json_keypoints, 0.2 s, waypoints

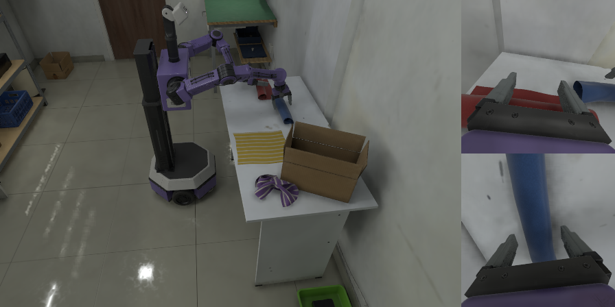R 683 -155 53, 21 2 -98, -98 -8 -21, 88. L 622 107 77, 98 -4 -21, -4 -100 0, 85. Base. Camera 240 -1696 1102, 6 73 -68, 100 -9 -1
{"right": {"points": [658.5, -157.4, 170.6, 736.1, -151.1, 64.5, 630.6, -159.3, 42.0]}, "left": {"points": [504.9, 111.5, 102.5, 620.2, 54.7, 77.3, 624.1, 159.4, 77.3]}, "base": [0.0, 0.0, 0.000]}

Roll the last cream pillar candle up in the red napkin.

{"right": {"points": [662.4, -156.8, 153.4, 740.2, -150.5, 47.4, 634.7, -158.8, 24.7]}, "left": {"points": [477.6, 112.6, 105.2, 592.9, 56.0, 80.0, 596.7, 160.7, 80.2]}}
